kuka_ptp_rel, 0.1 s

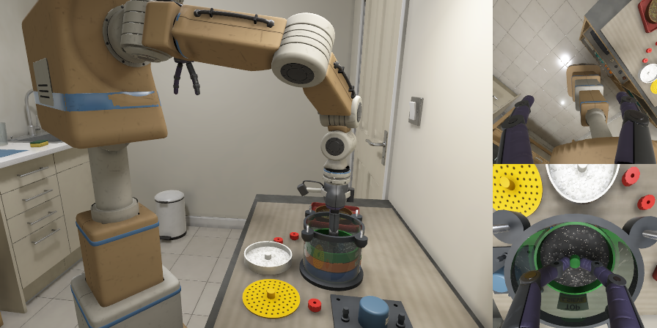R joints 77 61 -112 79 -56 0 74, 345 -499 98, 0 1 -100, 82 57 0, 12, tips 0 -15 146, 0 14 146. L joints 128 13 -95 105 -83 36 -88, 327 117 444, 0 0 -100, 0 -100 0, 126, tips 0 75 146, 0 -74 147. Torso joints 671. Base. Camera -247 -875 467, 63 73 -25, 76 -65 -2

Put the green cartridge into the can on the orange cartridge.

R: GRIP(10.6)
R: SET_thumb({thumb_x 0.0, thumb_y -7.0, thumb_z 2.0})
R: SET_index({index_x 0.0, index_y 9.1, index_z 2.6})
